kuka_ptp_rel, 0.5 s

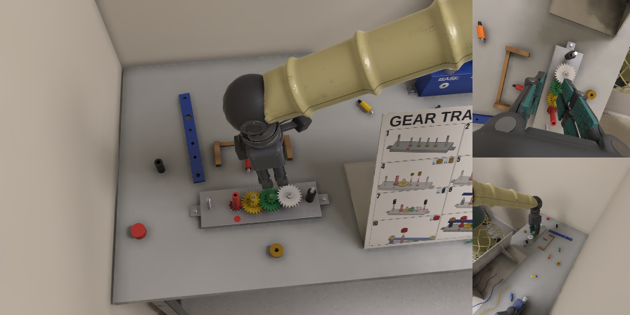R joints 116 10 54 96 -64 -70 -5, 702 62 105, -6 -18 -98, -97 26 1, 32. Torso joints 604. Camera 392 237 829, 44 -14 -89, -34 -94 -2

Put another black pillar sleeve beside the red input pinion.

PTP_REL {A1 -5.64, A2 -7.57, A3 3.46, A4 -15.14, A5 1.82, A6 0.87, A7 -4.36}
